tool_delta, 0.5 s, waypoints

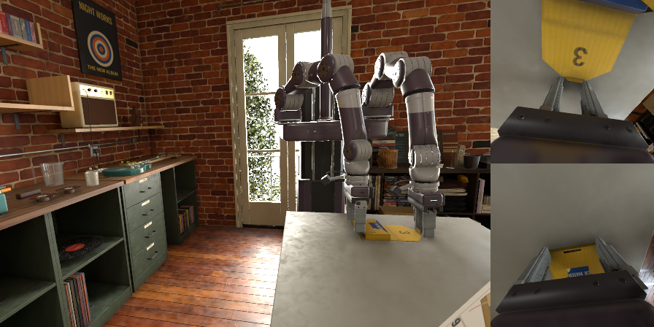R 331 318 736, 0 100 -1, 16 1 99, 87. L 525 338 703, 7 100 -1, 16 0 99, 36. Base. Camera 1211, -1 16 99, 100 4 0

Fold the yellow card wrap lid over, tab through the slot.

R500501510500500500501 L504500496500501499501 B500500500
